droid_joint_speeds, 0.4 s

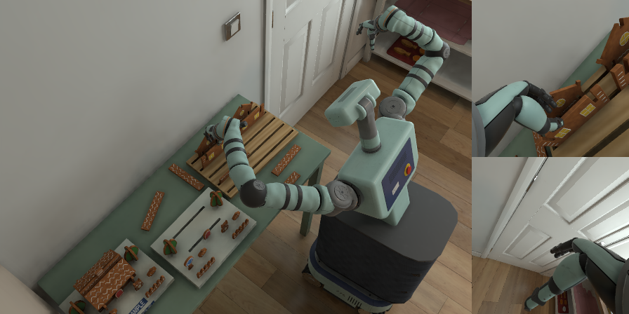R joints 111 122 -35 118 158 -142 112, 379 -412 294, 0 0 -100, 87 -50 0, 81, tips 13 -10 103, 18 89 104, 3 90 105. L joints 134 76 -103 96 107 -67 64, 664 227 118, -1 1 -100, -99 11 1, 20, tips 13 -23 104, 18 -56 105, 4 -56 105. Torso joints 79. Base. Camera -87 1036 1647, 35 -43 -83, -81 -58 -4

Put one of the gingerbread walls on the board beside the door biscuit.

[0.00, 0.00, -0.01, 0.00, 0.00, 0.01, -0.01, 0.00, 0.000, 0.000, 0.000, 0.000, 0.000, 0.000, 0.000, 0.000, 0.000, -0.05, 0.00, 0.00, 0.03, -0.07, 0.07, 0.00, 0.75, 0.000, 0.000, 0.000, 0.000, 0.000, 0.000, 0.000, 0.000, 0.000, 0.000, 0.000, 0.000, 0.000]
